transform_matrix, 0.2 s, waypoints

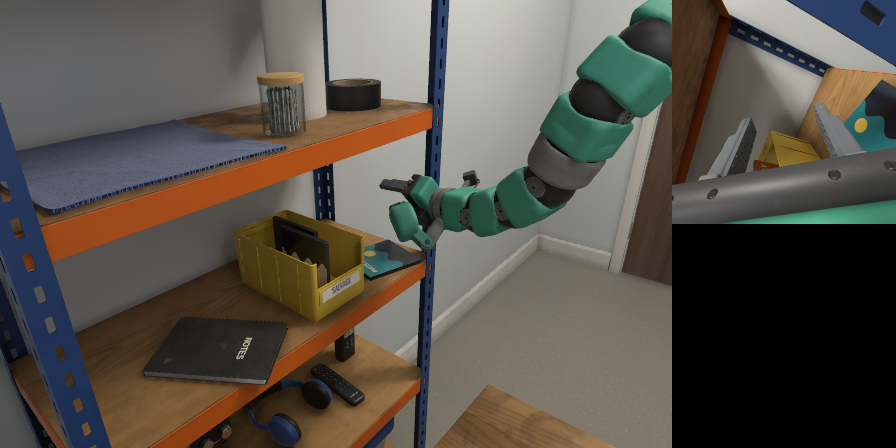R 667 251 179, 97 -19 -14, -22 -58 -78, 64. Camera 120 1005 537, 63 -66 -41, -73 -68 -4
matrix: -0.070 -0.222 0.973 0.667 -0.792 -0.580 -0.189 0.251 0.606 -0.784 -0.135 0.179; gripper: 0.064

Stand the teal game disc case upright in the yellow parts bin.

matrix: -0.080 -0.237 0.968 0.676 -0.910 -0.379 -0.168 0.248 0.407 -0.895 -0.186 0.166; gripper: 0.083
